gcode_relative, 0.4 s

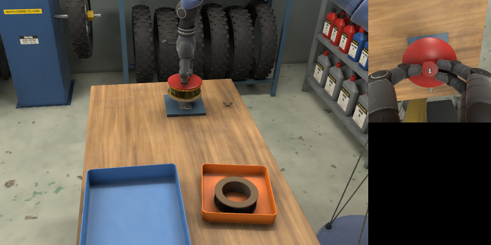R 780 -451 123, 0 0 -100, -31 -95 0, 29, tips 0 -27 158, 15 24 160, -15 23 160. Camera 1123 793 805, -22 -80 -56, -97 25 3

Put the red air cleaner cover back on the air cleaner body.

G91 G1 X-0.1 Y0.8 Z-7.0 A0.0 B0.0 C0.0 S13.7
